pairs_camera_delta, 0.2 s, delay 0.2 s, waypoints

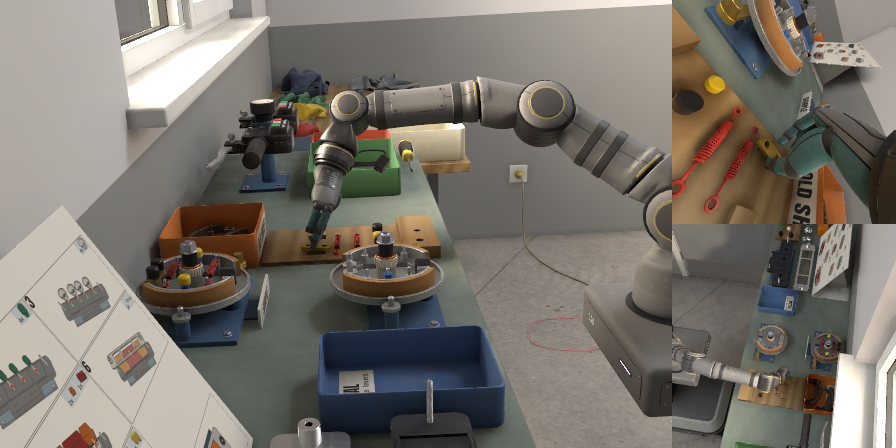R -31 23 1215, -25 89 38, -19 34 -92, 13, tips 13 21 104, 13 57 105, 5 36 63. Base. Camera 463, -5 -94 -34

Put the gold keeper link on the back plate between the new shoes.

position x=+1 y=+10 z=+2 rotation rx=+0.4 ry=-0.7 rz=+0.4 thumb thumb_x=+0 thumb_y=+0 thumb_z=+0 index index_x=+0 index_y=-1 index_z=+0 middle middle_x=+0 middle_y=+0 middle_z=+0 | base forward=+0 left=-1 turn_left=+0.0
